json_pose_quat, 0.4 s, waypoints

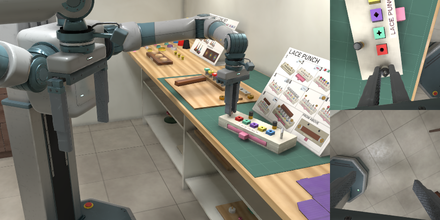R 400 -451 1072, 0 0 -100, 0 -100 0, 128. L 582 250 866, 0 0 -100, -55 -84 0, 19. Base. Camera 774 -987 1382, -32 86 -39, 94 35 0
{"right": {"position": [0.400, -0.451, 1.072], "rotation": [0.001, -1.000, 0.000, 0.001], "gripper": 0.128}, "left": {"position": [0.582, 0.250, 0.866], "rotation": [0.001, -0.958, 0.285, -0.001], "gripper": 0.019}, "base": [0.000, 0.000, 0.000]}

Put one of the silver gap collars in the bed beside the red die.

{"left": {"position": [0.582, 0.250, 0.855], "gripper": 0.000}}
